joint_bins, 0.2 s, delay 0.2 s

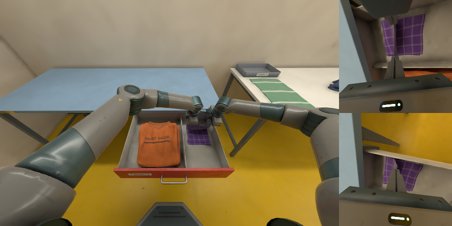R joints 75 47 -97 97 -113 64 146, 658 -280 773, 23 5 -97, -97 -1 -23, 2. L joints 82 -7 -110 66 77 -63 -9, 667 -155 773, 24 -5 -97, -97 -2 -24, 2. Torso joints 698. Base. Head 0 45. Camera 138 -3 1425, 70 0 -71, 0 -100 0

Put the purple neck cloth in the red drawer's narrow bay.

121 131 127 135 115 125 137 0 125 128 123 138 115 129 144 0 128 128 128 128 128 128
